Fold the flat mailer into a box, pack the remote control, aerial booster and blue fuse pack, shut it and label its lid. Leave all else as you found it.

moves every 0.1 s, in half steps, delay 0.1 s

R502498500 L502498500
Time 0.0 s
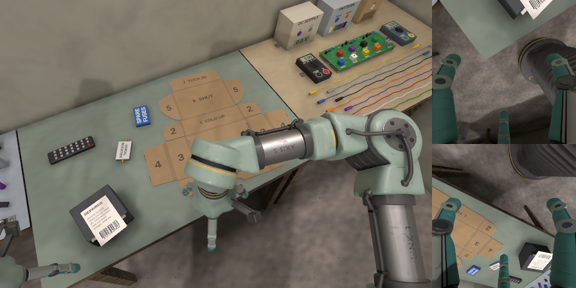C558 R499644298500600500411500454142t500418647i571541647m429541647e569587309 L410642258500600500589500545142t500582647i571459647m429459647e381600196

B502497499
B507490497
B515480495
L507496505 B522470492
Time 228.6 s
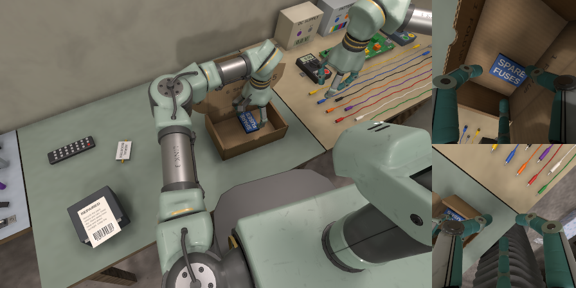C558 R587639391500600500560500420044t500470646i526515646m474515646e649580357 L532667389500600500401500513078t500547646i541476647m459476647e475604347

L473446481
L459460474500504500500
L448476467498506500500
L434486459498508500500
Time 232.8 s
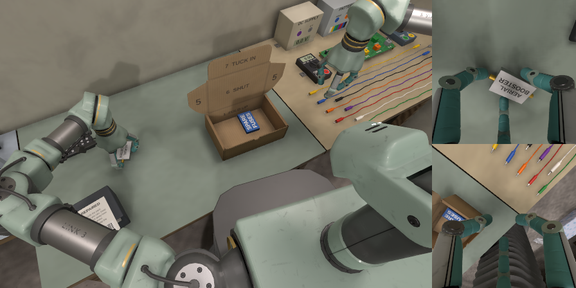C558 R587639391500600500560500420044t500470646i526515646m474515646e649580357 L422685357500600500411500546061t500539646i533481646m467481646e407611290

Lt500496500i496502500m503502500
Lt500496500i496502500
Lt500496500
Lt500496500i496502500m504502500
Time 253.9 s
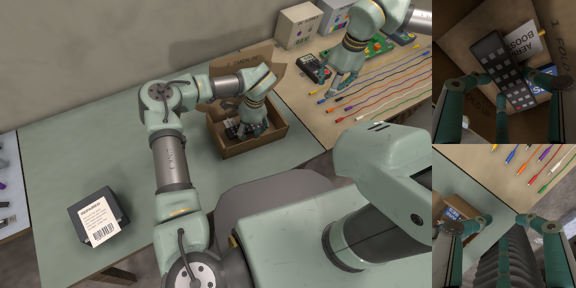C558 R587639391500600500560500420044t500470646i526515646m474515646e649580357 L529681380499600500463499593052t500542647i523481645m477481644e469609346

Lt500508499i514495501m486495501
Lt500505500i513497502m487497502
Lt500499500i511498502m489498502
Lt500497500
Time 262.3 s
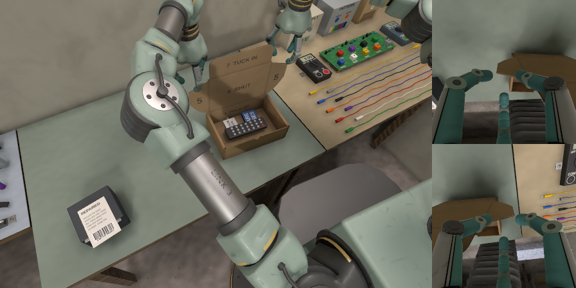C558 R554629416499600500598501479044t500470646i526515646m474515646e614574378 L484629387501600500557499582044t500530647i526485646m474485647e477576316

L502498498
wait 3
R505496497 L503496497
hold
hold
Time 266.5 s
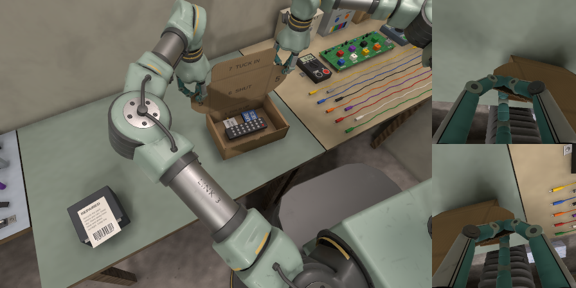C558 R555641412495600500591504459000t500493645i507502646m492506646e623580382 L486641383504600504532495595000t500507646i507498646m493494647e468583311

R502498473496548509500t500511494i484495490m515487489 L518498482502454491500m515513489
R500500473496548509500 L521500483502454491500
R498500474496546509500i483495490 L523500485502454489500i484504491
R496500474494546510500m513486489 L526500486504454489500m514514489
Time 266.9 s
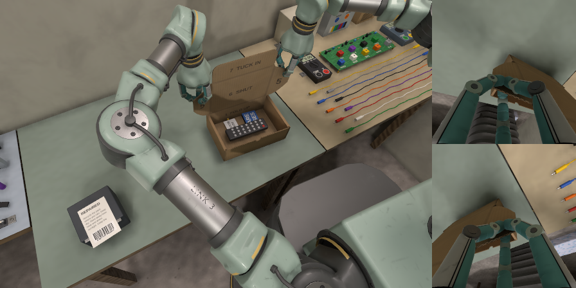C558 R556641410492600501579507439000t500494645i508502646m493507646e627581383 L488641381506600506511493599000t500507645i507498646m493493646e466584309

R494500473494546510500 L526498486504454489500
R492500473494546510500 L524498487502454489500m514515489
R492500475494546510500m513486490 L524500489502454489500
R490500475492546510500i484495491 L525500490501454487500
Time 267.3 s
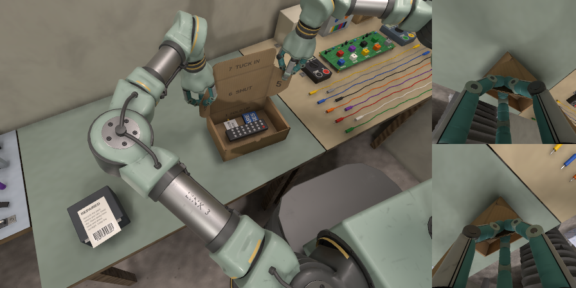C558 R556641406487599501561508421000t500494645i507503646m493506646e631582384 L491641379509599510486492599000t500507645i507498646m493494647e463586306

R491502477492546510500 L525500490501454487500
R489502478492546510500i485492490m514486489 L523502493501456487500
R489502478492546510500 L523502495499456488500i485507490m515514488
R487504480490546510500 L521502495499456488500m517510489
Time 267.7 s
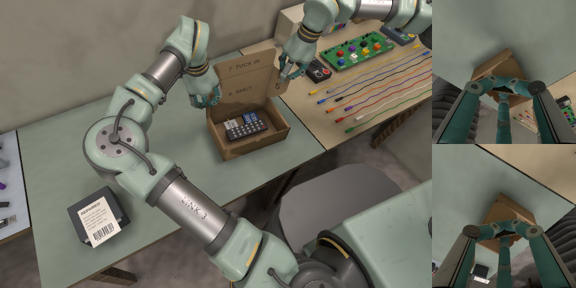C558 R554641403483598501539508408000t500493645i506503646m492506647e633583384 L494641377512598513461493592000t500507646i506498645m492495647e461588304

R488504482490546508500 L521504495499456486500
R488504482490546508500m517490489 L522504497499456486500
R486504485490544508500 L524504497499456486500
R484504485488544509500 L522504499499456486500
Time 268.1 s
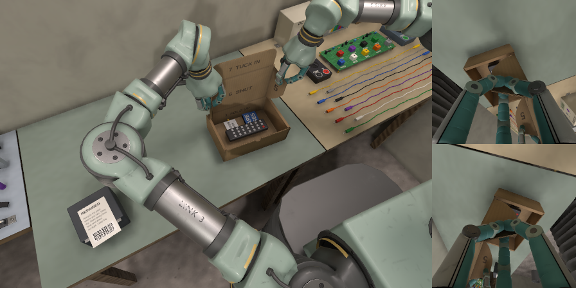C558 R552642400478597501512504401000t500493645i506502645m492506647e635586385 L497642377516597516437497578000t500507646i506498645m492494647e459591303

R486506485490542510500 L522506497501458485500
R495512477499530515500 L522512487508470490500
R503520469510516518500 L521520475520484496500
R512528462521504522500 L521526465529496500500
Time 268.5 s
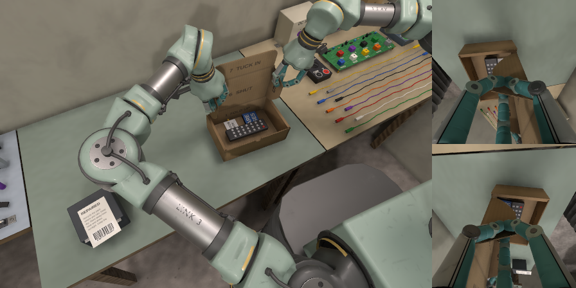C558 R551642398473596502492500400000t500493645i506502645m491506647e636587386 L499642377518596521423501564000t500507645i506498645m491494647e458593302

R516532460526498523500 L520532461533502503500
R516536462528496523500e551528501 L518536461535504502500
R515540464526496523500 L518540463535504502500m518512488
R513544466526494523500 L517542467535506502500
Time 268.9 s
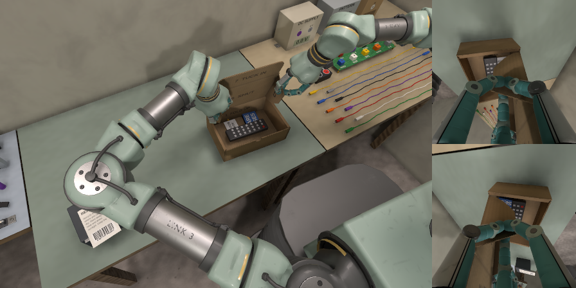C558 R553646392462591516489513401000t500494645i506502645m491507647e647592386 L502646371516591539422488561000t500507645i506498645m491493648e451600291

R512546469526494523500 L516544470535506502500
R512546469528492523500 L514546472536508504500
R510544471527492521500 L514542472534508505500
R507534476520494516500 L512532479523506503500
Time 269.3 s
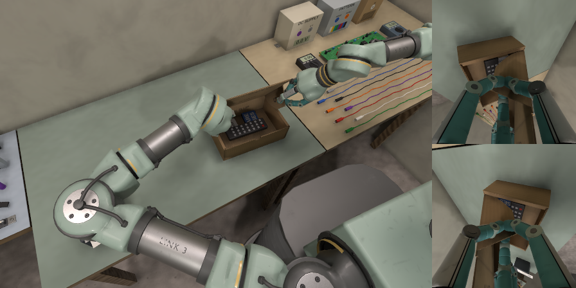C558 R555652388452584526489524404001t500493645i506502645m491507648e652596386 L504652367515583553423476559001t500507645i506498645m491493648e448606284

hold
L507508496
L506502499502502500500
hold
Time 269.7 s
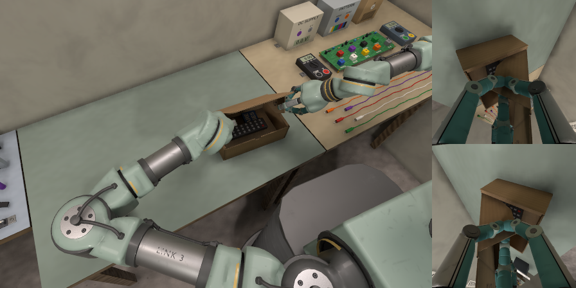C558 R556655386446577533488532406001t500493645i506502645m490507648e655601386 L505655365515578561425469558001t500507645i506498645m491493648e446610279

hold
hold
Lt500491495i488505492m516511488
Lt500501498i498500497m506505494
Lt500512501i510493501m494498498
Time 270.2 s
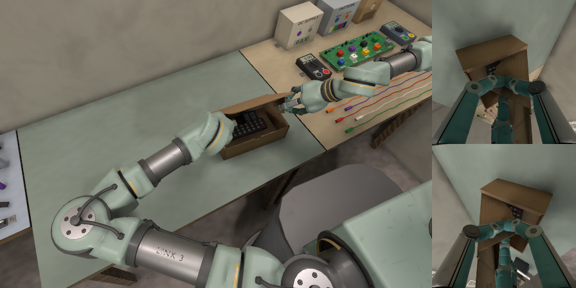C558 R556655386446577533488532406001t500493645i506502645m490507648e655601386 L505655365515578561424469558001t500507645i506498645m490493648e446611279

Lt500515502i514491502m490496499
Lt500514503i513491503m489494500
Lt500509501i510492502m493496501
Lt500503500i506494501
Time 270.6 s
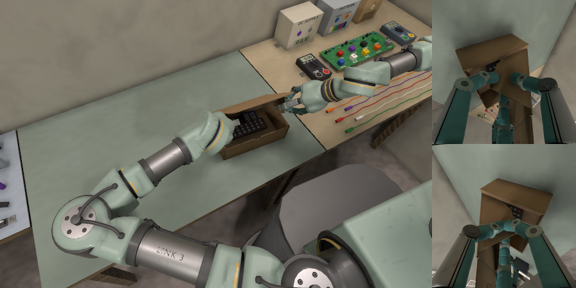C558 R556655386446577533488532406001t500493645i506502645m490507648e655601386 L505656365515578561425469558029t500523647i520490647m480489647e446611279

Lt500500499i504495500
Lt500498500
Li500498500
L500498498t500498499i496502498m504502498
Lt500494498i491506497m508505497
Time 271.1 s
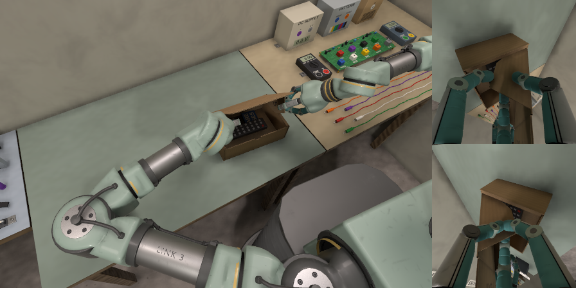C558 R556655386446577533488532406001t500493645i506502645m490507648e655601386 L505656365515578561425469558033t500523647i524485647m480488647e446611279

L497498497t500496499i493505498m506504498
L497498497t500497499
L497498497
R500502498 L498498498i498501500
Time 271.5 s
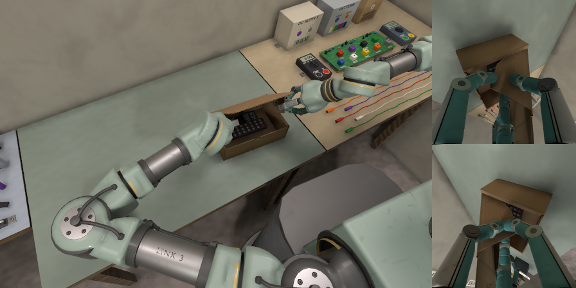C558 R555655386446577533488532406001t500493645i506502645m490507648e655601386 L505656364515578561425469558022t500519645i519489645m486492645e446611279

L500498492m499499500
L506498480t500501500
L510498469t500504502i502499501m494496502
L515498464
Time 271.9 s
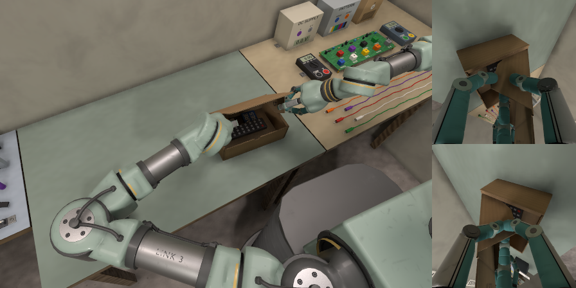C558 R555655386446577533488532406001t500493645i506502645m490507648e655601386 L504656364515578561425469558021t500519645i518490646m486492645e446611278

L513496464t500510501i509495501m489494502
L509496467e497496484
L505496474e497494486
L502498483
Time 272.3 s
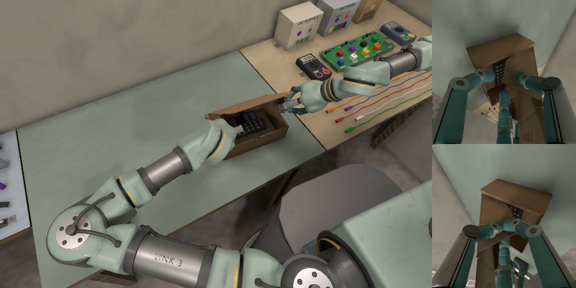C558 R555655386446577533489532406001t500493645i506502645m490507648e655601386 L506656359515578561425469558039t500528647i524486647m477487647e445611275

hold
hold
hold
L494498493
L487496487
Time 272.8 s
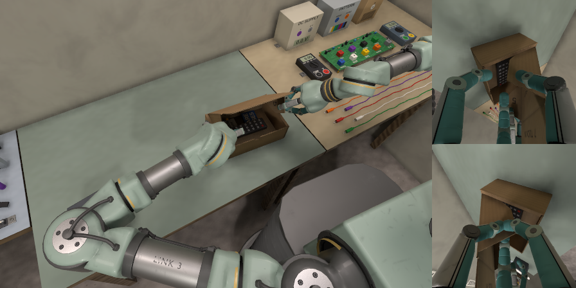C558 R555655386446577533489532406001t500493645i506502645m490507648e655601386 L506656357515578561425469558044t500530646i526485647m474485647e445610274

L480494482
L471494478
L459492474
L448488469498502502500t500504500i503498500m496498500
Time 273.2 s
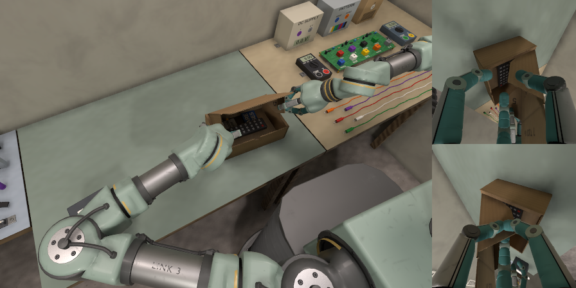C558 R555655386446577532489532406001t500493645i506502645m490507648e655601386 L503655354515578561425469558044t500530646i526485647m474485647e444610268

L444476471491502506500t500513500i510494500m489494500
L448464477484504510500t500520500i517490500m482490500
L457454483476506511500
L467446489470508515500
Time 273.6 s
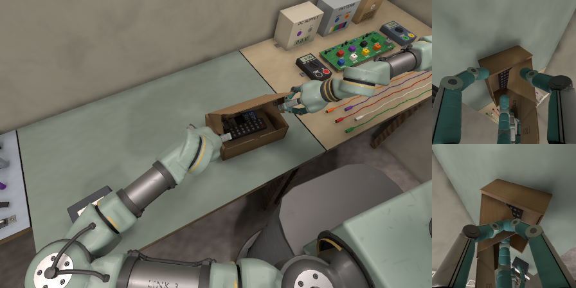C558 R555655386446577533489532406001t500493645i506502645m490507648e655601386 L494652350514581557427469561072t500545647i538478647m462479647e443607261

L472438494465512516500
L474428502459514519500e516422564
L483422514457520518500
L492416528457524518500
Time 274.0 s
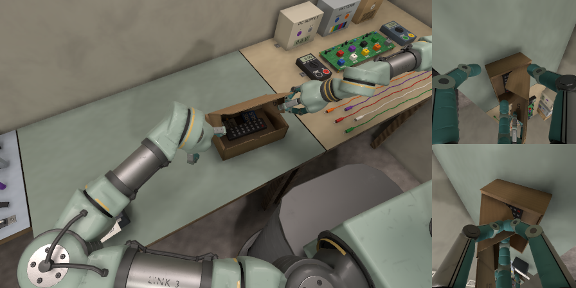C558 R555655386446577533489532406001t500493645i506502645m490507648e654601386 L489643349509591540433476570085t500550646i544475647m456475647e445597269

L503416540458528515500
L506416548460530513500
L509424549464530512500
L510430547467528509500
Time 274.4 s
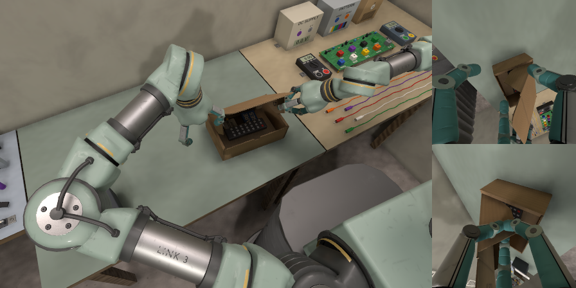C558 R555655386446577532489532406001t500493645i506502645m490507648e654601386 L488633353506598520444487582085t500551646i544475647m456475647e450586281

L516438544471524508500
L526446541475522508500
L542460540481516506500
L560474540487512505500
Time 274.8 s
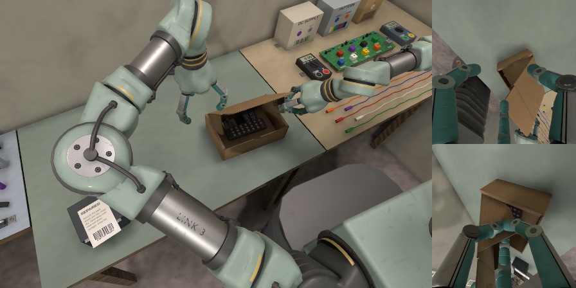C558 R555655386446577532489532406001t500493645i506502645m490507648e654601386 L490623360503600502457499590085t500551646i544475647m456475647e461575295

L577488540
L591498541496502501500
L606504544
L617506548
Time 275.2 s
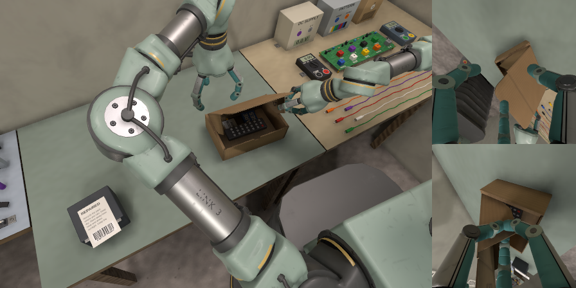C558 R556655386446577532489532406001t500493645i506502645m490507648e654601386 L501620367501600496461504592085t500551646i544475647m456475647e470570305

L624506552
L624504550
L608504544500500498500
L590504535
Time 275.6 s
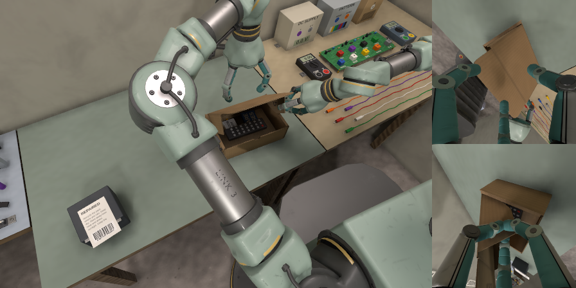C558 R556655386446577532489532406001t500493645i506502645m490507648e654601386 L521621376501600495461505592085t500551646i544475647m456475647e485570320

L570506528
L558508520502500500500
L543518511507500503500
L533528503511500504500
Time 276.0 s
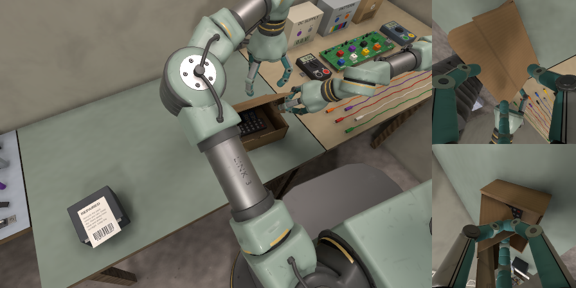C558 R556655386446577532489531406001t500493645i506502645m491507648e654601386 L533622381502600495461505592085t500551646i544475647m456475647e493571326

L520538496513500505500
L510538492515500505500
L504526491511500504500
L501514494
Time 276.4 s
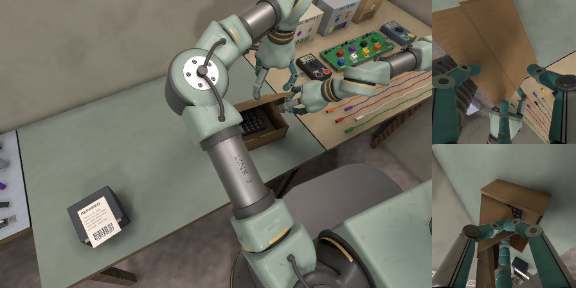C558 R556655386445577532489531406001t500493645i506501645m491507648e654601386 L537628381499600502461498592085t500551646i544475647m456475647e491575326

hold
hold
hold
hold
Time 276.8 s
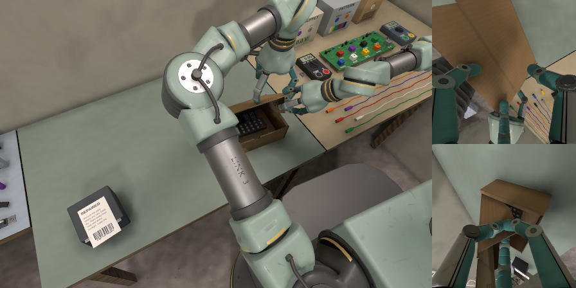C558 R556655386446577532489531406001t500493645i506502645m491507648e654601386 L537629381498600504461496592085t500551646i544475647m456475647e490575326

hold
hold
L497498497
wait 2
Rt500508495i487495492m516490489
Rt500499498i498501497m506495494
Rt500488501i509507501m494502498
Rt500485502i513510502m490505499
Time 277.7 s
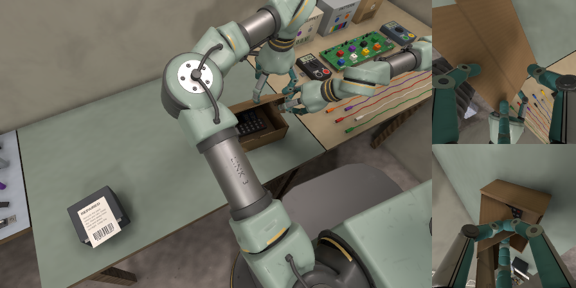C558 R556656386446578532489531406004t500490645i508502644m490507646e654601386 L536629380498600504461496592085t500551646i544475647m456475647e490575326

Ri514512503m489506500
Ri511509502m492504501
Ri504503500m497502500 Lm500499499
Ri500499500
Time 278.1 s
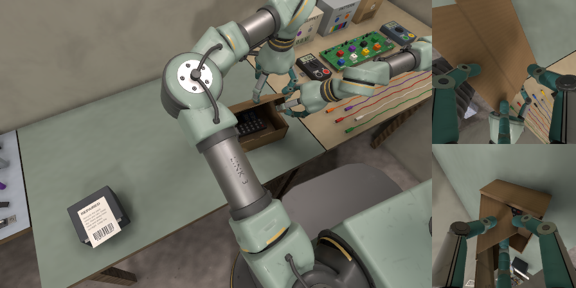C558 R555656386446578532489531406031t500478647i521513647m480512646e654601386 L536629381498600504461496592085t500551646i544475647m456475647e490575326

L500498498
Lm500499500
Rm500500501
R502498500i499500500
hold
R504498499
R504498499 Lm500500501
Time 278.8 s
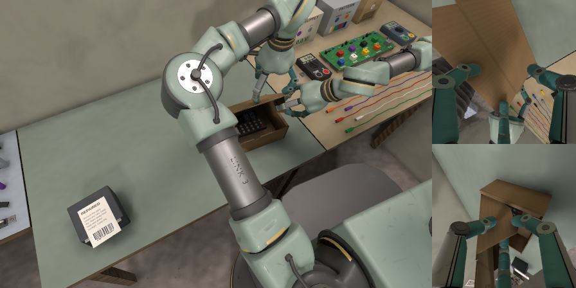C558 R556656386445577532489531406030t500477647i520511647m480512647e655602386 L536629381498600504461496592085t500551646i544475647m456475646e490575326

R504496499
R507496492
R510496481
R514498470
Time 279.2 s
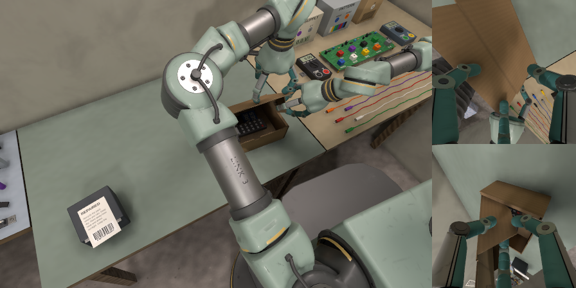C558 R556656386445578532489531406030t500477647i520511647m480512647e656602386 L536629381498600504461496592085t500551646i544475647m456475647e490575326

R516498464
R517498466t500492500i506504500m494503500e503492497
R516498470e503494497
R518496478t500494500i506503500 Lm499499500
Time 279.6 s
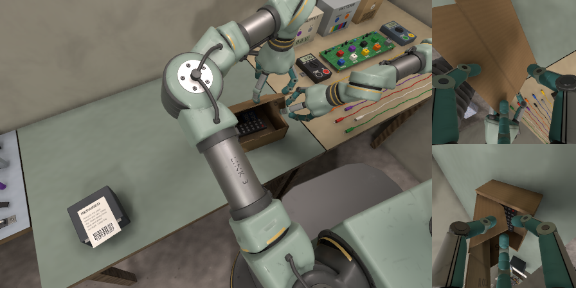C558 R559656381445577532489531406036t500474647i522513647m478513647e657601385 L536629381498600504461496592085t500551646i544475647m456475647e490575326

R522496487
R527494494
R533494503
R543492509t500493500i506504500m493504500 Lm500499499
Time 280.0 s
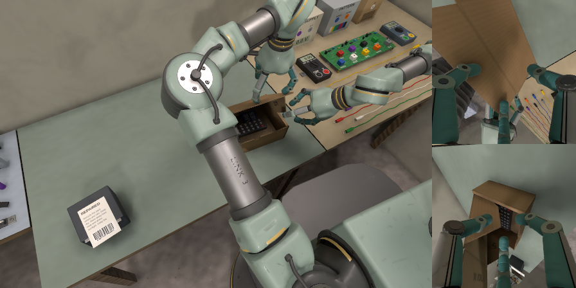C558 R563656380446577532489531406044t500470647i526515647m474515647e661601384 L536629381498600504461496592085t500551646i544475647m456475647e490575326

R559492518496498501500t500484500i513508500m486508500
R562494523491498506500t500477500i520512500m480512500 Lm500498499
R554496529480494513500t500474499i523513499m477513499 Lm500499500
R538500531471492519500t500473499i525514499m476514499e591530459
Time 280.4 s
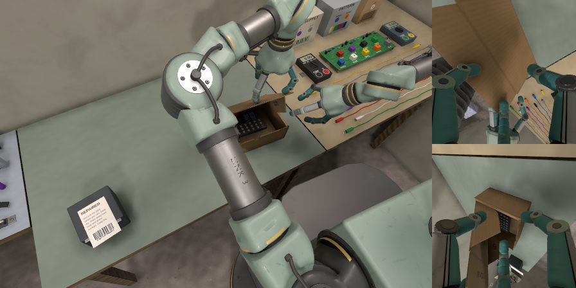C558 R571655382444578530490529405079t500451647i541524647m459524647e674603379 L536629381498600504461496592085t500551646i544475647m456475646e490575326

R524500534464490524500t500474499i525514499m475514499e571528462
R518502535461492527500t500482501i520511500m480511500
R514502536457492530500
R515500538458492532500t500494500 Lm499499501
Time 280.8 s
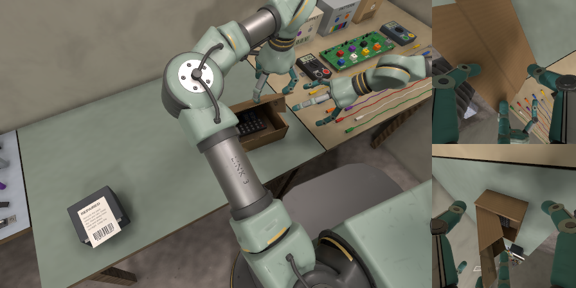C558 R575656387436575515492512401138t500423647i567538647m433539647e683606375 L536629381498600504461496592085t500551646i544475647m456475646e490575326

R515500538458490532500t500496499
R512502536458490532500t500498499
R510504535457490530500
R502504534456490530500
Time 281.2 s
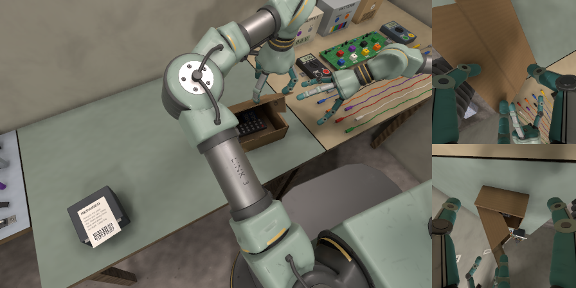C558 R577656393423563493497485401142t500418647i572541647m428541647e688615371 L536629381498600504461496592085t500551646i544475647m456475647e490575326

R487506534456492530500
R470508531456492530500 Lm499499500
R456510530456494530500
R449512528455494528500
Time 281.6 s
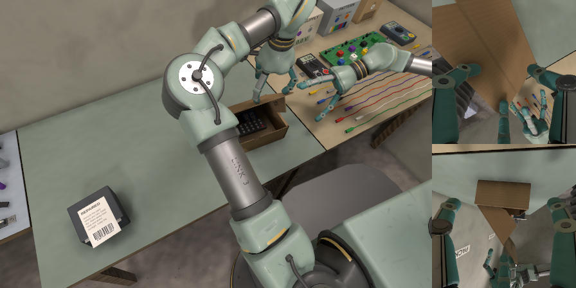C558 R575657398415546476506462408142t500418647i572541647m429541647e683624374 L536629381498600504461496592085t500551646i544475647m456475647e490575326

R445514529455496528500
R446514526457496526500
R448512526459496526500 L499498496
R456510522464496522500
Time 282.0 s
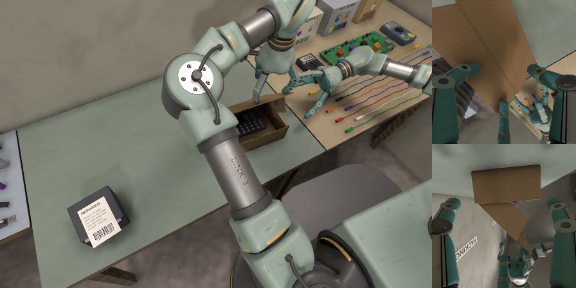C558 R567659403410526464515443420142t500418647i572541647m429541647e671634378 L536629381498600504461496592085t500551646i544475647m456475647e490575326

R465508516471496517500 Lm499499499
R475504510482498512500
hold
R494498499497500503500 Lm499499500
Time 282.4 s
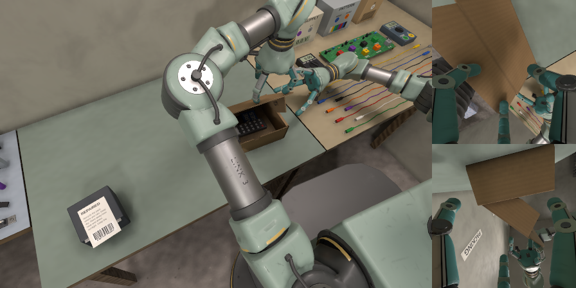C558 R561660406409511460523433430142t500418647i572541647m429541647e664640380 L536629381498600504461496592085t500551646i544475647m456475646e490575326

hold
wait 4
R497498497
Lm500499501
R495496497
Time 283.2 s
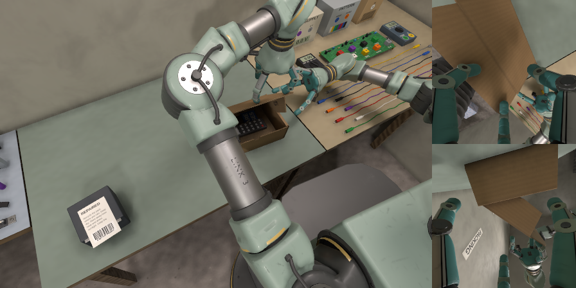C558 R561660406409510459523432430142t500418647i572541647m429541647e663640380 L536629381498600504461496592085t500551646i544475647m455475646e490575326

hold
hold
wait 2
R488498490
R476498485
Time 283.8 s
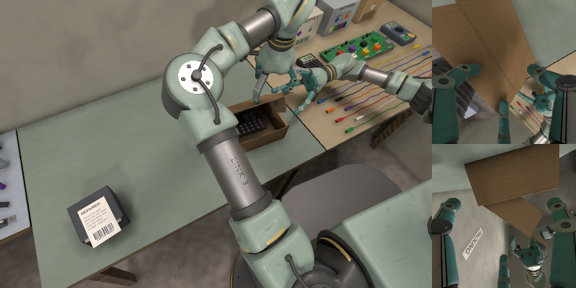C558 R561660406409510459523432430142t500418647i572541647m429541647e663640380 L536629381498600504461496592085t500551646i544475647m456475647e490575326

R458498477
R447496473
R443496472
R445496473 Lm500499500
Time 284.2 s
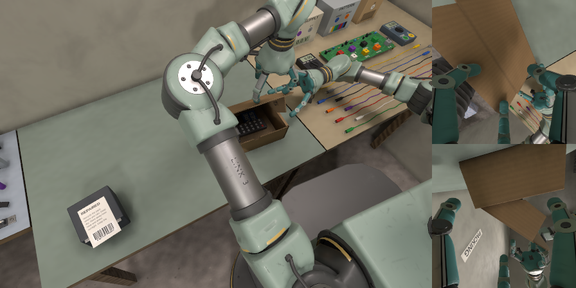C558 R555660403409510459524432430142t500418647i572541647m429541647e659641381 L536629381498600504461496592085t500551646i544475647m456475647e490575326

R456498477
R465498479 L499500494502500502500
R474498483 L503504487507500503500
R480498486500498500500 L505512476513500505500m500499499
